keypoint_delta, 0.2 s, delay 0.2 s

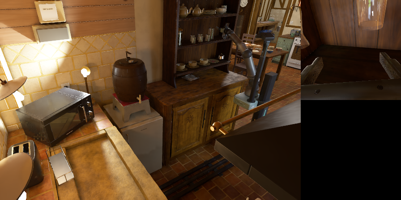R 896 388 2615, -21 -18 96, -98 0 -22, 110. Base. Camera 1062, -1 48 88, 100 1 0

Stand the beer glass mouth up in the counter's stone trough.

R468512533470545511478546483
